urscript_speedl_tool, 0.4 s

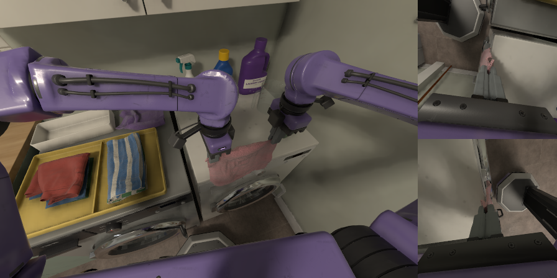R 205 367 289, 0 100 0, 33 0 -95, 4. L 12 368 223, 0 100 0, -33 0 94, 5. Base. Head -8 52. Camera 565, 0 79 61, 100 0 0

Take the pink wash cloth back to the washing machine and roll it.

speedl(in_tool([0.000, -0.138, 0.018, 0.00, 0.00, 0.00]), a=5) # right
rq_move(255) # right
speedl(in_tool([0.000, 0.137, 0.017, 0.00, 0.00, 0.00]), a=5) # left
rq_move(255) # left
set_base([0.000, 0.000, 0.000])
set_head([0.00, 0.00])
